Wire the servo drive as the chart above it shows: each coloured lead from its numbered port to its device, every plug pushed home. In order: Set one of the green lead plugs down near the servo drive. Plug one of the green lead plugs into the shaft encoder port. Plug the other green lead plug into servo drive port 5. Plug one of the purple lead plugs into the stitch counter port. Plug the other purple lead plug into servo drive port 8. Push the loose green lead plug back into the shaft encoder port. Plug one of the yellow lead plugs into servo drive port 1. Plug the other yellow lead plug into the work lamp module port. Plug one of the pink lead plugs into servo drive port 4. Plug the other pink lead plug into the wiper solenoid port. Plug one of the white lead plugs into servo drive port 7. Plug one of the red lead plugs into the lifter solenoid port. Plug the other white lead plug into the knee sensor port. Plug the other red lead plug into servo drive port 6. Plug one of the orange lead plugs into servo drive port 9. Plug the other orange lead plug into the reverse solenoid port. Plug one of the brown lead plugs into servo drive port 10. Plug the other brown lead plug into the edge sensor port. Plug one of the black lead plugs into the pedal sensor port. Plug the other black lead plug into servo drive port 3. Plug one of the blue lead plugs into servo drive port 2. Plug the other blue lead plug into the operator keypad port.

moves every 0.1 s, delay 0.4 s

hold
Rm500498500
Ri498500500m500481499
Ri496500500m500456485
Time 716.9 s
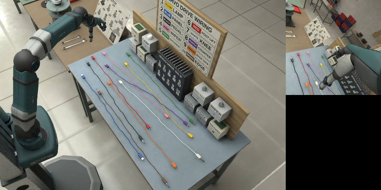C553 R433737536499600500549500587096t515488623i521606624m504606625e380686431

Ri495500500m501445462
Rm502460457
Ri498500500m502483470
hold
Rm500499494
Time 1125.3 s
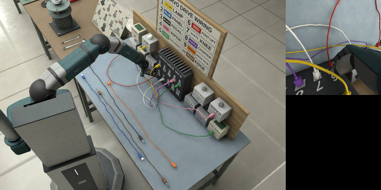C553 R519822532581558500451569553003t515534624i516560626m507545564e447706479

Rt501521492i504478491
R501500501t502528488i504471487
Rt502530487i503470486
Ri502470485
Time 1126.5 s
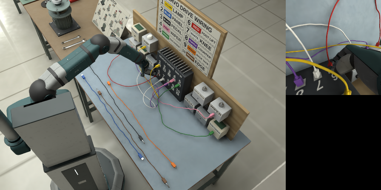C553 R520822532581558500451569553002t514535625i517559626m507545563e447707479

R510499507t503529487
hold
hold
hold
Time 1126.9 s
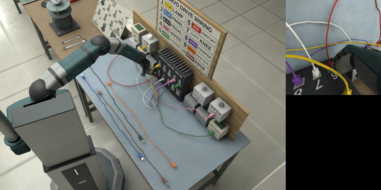C553 R521822533581558500450569552002t516535625i517560626m507545563e448708480

R503500503t500522491i503476490
R499500500t500507498i501491498
R499501500t500499500i499500500
R497500499t500497500i499502500
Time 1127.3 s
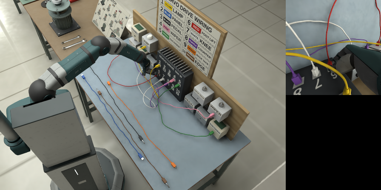C553 R521822533581558500450569552001t518537624i517560626m507545563e448709480

R490495499500499500500t500495500i499504499
R482490498500498500500t499491500i499507499m500499505
R476486495t498492500i499505499m500498507
R471485492501499500500t498496500i499502500m500498507
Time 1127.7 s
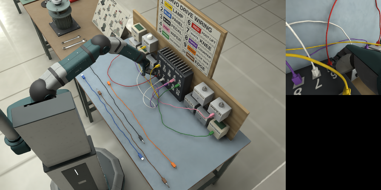C553 R521822533582558500451569553004t518535625i517562627m507545563e447707479

R465484488502501501500i499499500m499500506
R459483484503503502500m499501505
R455482484505507504500m500500502
R452484488508512506500m500501502
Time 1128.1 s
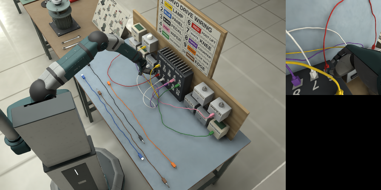C553 R513817531582558502450569552014t517526625i516568626m507543568e443696479

R451489499512521510500
R450493511516528515500
R451495518518531517500
R452496519518531518500
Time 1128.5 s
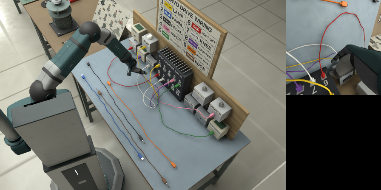C553 R494810525580561500452564560014t516526625i515568626m506543573e435681477

R453496519518531519500
R453496519517531520500
R454496519517531521500
R455497517516530521500
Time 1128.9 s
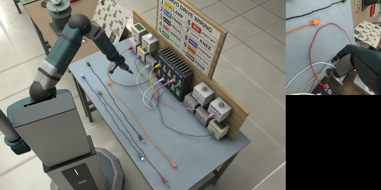C553 R470807530558580487476533591014t516526625i515568626m506544574e426675479

R458497516515527520500
R462498514513523519500
R471499510509517515500
R481499507506511510500
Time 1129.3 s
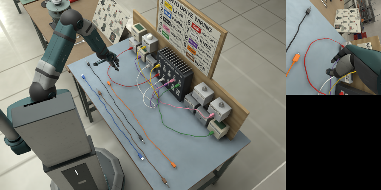C553 R452806537529595488510509599014t516526625i515568626m506544574e418673482

R490500503503506505500
hold
hold
R499500500500500500500
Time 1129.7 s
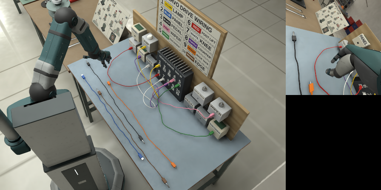C553 R437806542502600500540499592014t516526625i515568626m506544574e413672483

B499500500
R500500500 B492500504
B480500510
B466499518
B454499524
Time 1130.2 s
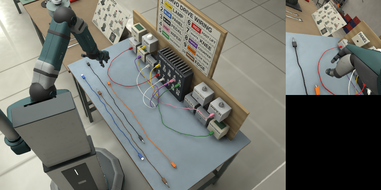C553 R435806543500600501542499591014t516526625i515568626m506544574e413672483

R500499499 B445499527
B440498530
B440498532
B443498528
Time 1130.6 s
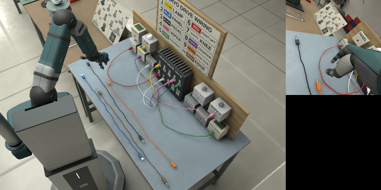C553 R434806535500600501538499592014t516526625i515568626m506544574e414672472

B450499523
B461499519
B474500513
B488500505
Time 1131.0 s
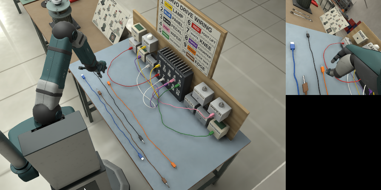C553 R434806512500600502529498596014t516526625i515568626m506544574e419672451

B494500493
B492500477
R502499499 B484500459
B478501445
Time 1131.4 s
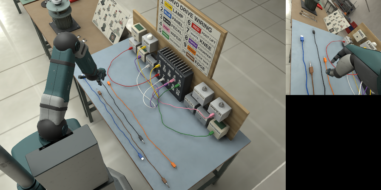C553 R435806503500600502525498597014t516526625i515568626m506544574e422672441

B474501436
R500500500 B473502434
B474501436
B478501444
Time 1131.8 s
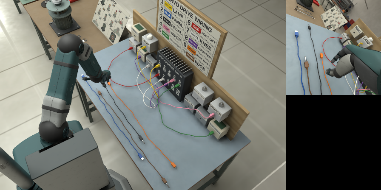C553 R449806497501600501533499594014t516526625i515568626m506544574e434672434

B483501456
R499501502 B489500473
B495500491
R499500501
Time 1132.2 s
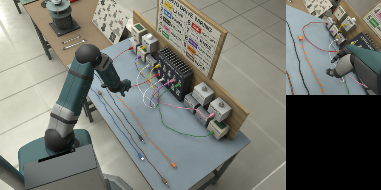C553 R479806477501600501550499586014t516526625i515568626m506544574e451672419

hold
hold
hold
R493500509504503502500 B500500500
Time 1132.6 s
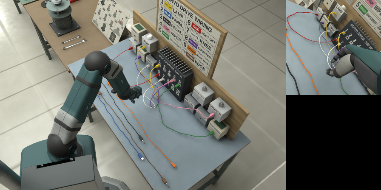C553 R488806470501600501556498583014t516526625i515568626m506544574e455672415

R484501520508506505500
R473504530513510509500
R463507537518512513500
R454513539520513516500
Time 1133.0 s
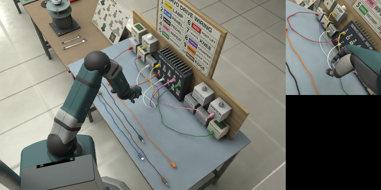C553 R487806471500600504558497582014t516526625i515568626m506544574e455672416

R449517539522513519500
R450520540523515523500
R454522541524515527500
R463527539522514526500
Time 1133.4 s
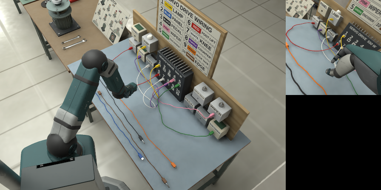C553 R471809487485595528572491569014t516526625i515568626m506544574e449679424

R473531534517510522500
R483529524511506515500
R491523514506503508500
R496513506503501503500
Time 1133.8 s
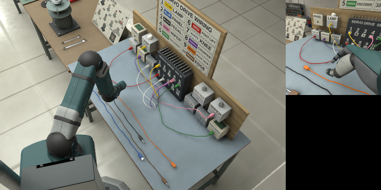C553 R452817505464570562587500550014t516526625i515568626m506544574e441697437

hold
hold
hold
hold
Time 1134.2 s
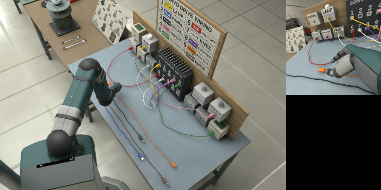C553 R447827513459557571589508545014t516526625i515568626m506544574e439711442

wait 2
R498502505
R495505511500499500500
R492508516500498500500
R491509518500498500500
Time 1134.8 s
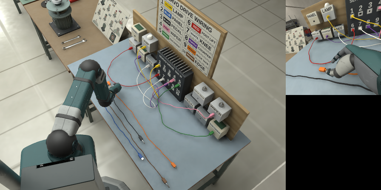C553 R447827513459557571589508545014t516526625i515568626m506544574e439711442

R492510517500498500500
R493511515500498500500
R495511510
R497510505
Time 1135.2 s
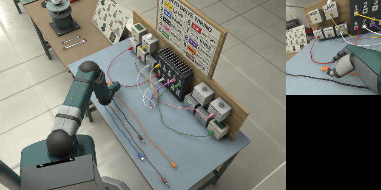C553 R443830520457557570587508548014t516526625i515568626m506544574e437716443

R499507502
R500505500
hold
hold
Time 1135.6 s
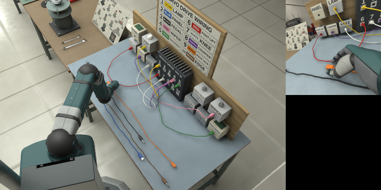C553 R441835524456557569587508549014t516526625i515568626m506544574e435721444

Rt500506500i500494500
hold
Rt499505500i500493500
Rt499505500i500493500
Rt499505500i500493500
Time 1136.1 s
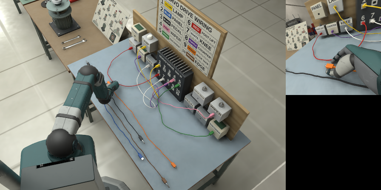C553 R441835524456557569587508549014t516526625i516567626m506544574e435722444

Rt500503499i500495498
Rt501509497i501490496m500500498
Rt502515495i503484494m500500497
Rt502517494i503484494m500500497
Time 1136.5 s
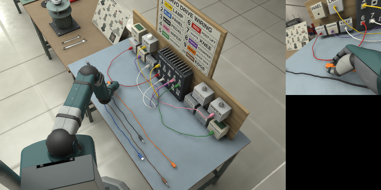C553 R442835524456557569587508549005t515532625i516560627m506544574e435722444

Rt502517494i503483494m500500497
Rt501512497i501488496m500500497
Rt501513496i502486495m500500497
Rt501512497i501487496m500500497
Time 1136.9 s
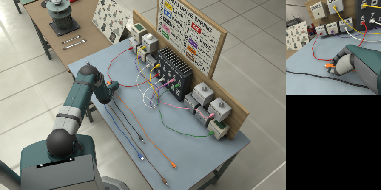C553 R441836524456557569587508549003t515533625i516559626m506544572e435723444

R500499500t501514496i502485495m500500497
R501489498t501513496i501487496m500500497
R503478496500501500500t501511496i502489496m500500497
R508469491500503503500t501508497i501492497m500500497
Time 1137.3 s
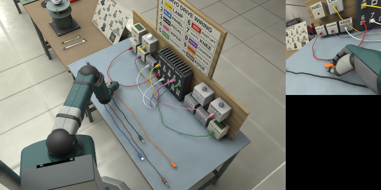C553 R441836524456557569587508549003t515533625i516559626m506544568e435722444

R513466486499506506500t501508498
R524466476499513513500t501509497i501491497
R535468466499519520500t501511497i502489497
R540469460499523523500t501513496i502488496m500501499
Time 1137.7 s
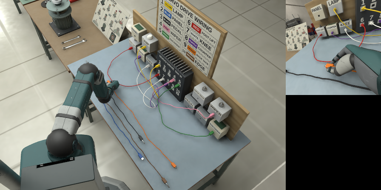C553 R443827522456556570588509547004t515533624i516559626m506544564e436714443

R542469458499525524500t501514496i502486495
R543470458499527524500t502515495i503485494
R545473458500528524500t502517495i503483494
R548480458502529522500
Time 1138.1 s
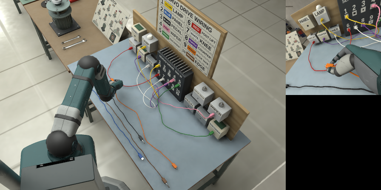C553 R454815511461548578591529528004t515533624i516559626m506544563e443696437

R550488460502529520500i502484494
R552498463503527517500
R553506465503526515500
R554513468504525513500
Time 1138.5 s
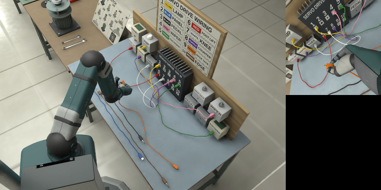C553 R476801491484536592577563489004t515533624i516559626m506545563e451681425

R554517471504524512500
R554519478504522510500
R552519487504519509500
R547518499503515507500
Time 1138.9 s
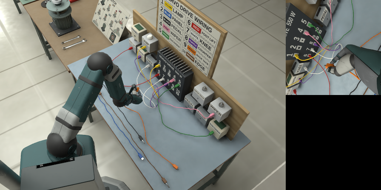C553 R499802476513531594551579467004t515533624i516559626m506545563e461680418

R542517511502510505500
R538516519502507504500
R534515524501505503500
R528514526501503502500
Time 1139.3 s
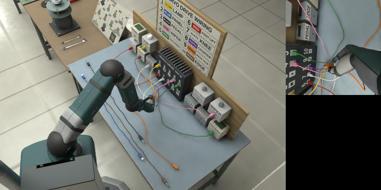C553 R518810471533528590531587461004t515533624i516559626m506545563e471688416

R521513527501501502500
R510512526
R500511524500498500500
R495509521500497500500
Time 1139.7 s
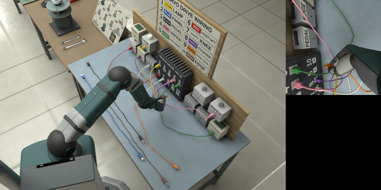C553 R534816480540528587523589461004t515533624i516559626m506545563e475700419

R495507518500497500500t501514496i503485495
R497504510t501509498i502489497
Rt500508498i501491497
R499500500i501490497
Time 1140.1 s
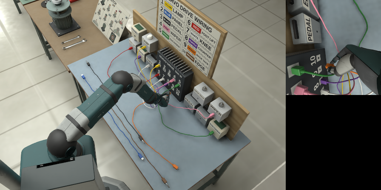C553 R537822491538528588522590462004t515533624i516559626m506545563e475709422

Rm500499501
hold
hold
hold
